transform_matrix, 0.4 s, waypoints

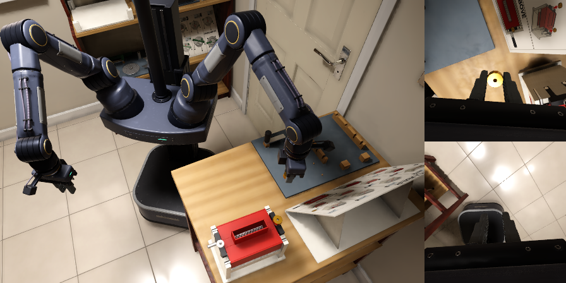R 504 -149 112, 0 0 -100, 5 -100 0, 24. L 346 554 165, 0 0 -100, 99 14 0, 25. Base. Camera 875 444 969, -60 -15 -79, -21 98 -3
right matrix: 0.999 0.048 0.001 0.504 0.048 -0.999 -0.003 -0.149 0.001 0.003 -1.000 0.112; gripper: 0.024
left matrix: -0.142 0.990 -0.003 0.346 0.990 0.142 0.003 0.554 0.003 -0.002 -1.000 0.165; gripper: 0.025
base: 0.000 0.000 0.000

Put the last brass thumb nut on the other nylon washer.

right matrix: 0.999 0.048 0.001 0.503 0.048 -0.999 -0.002 -0.149 0.001 0.002 -1.000 0.112
left matrix: -0.091 0.996 -0.003 0.468 0.996 0.091 0.005 0.478 0.005 -0.003 -1.000 0.214; gripper: 0.000
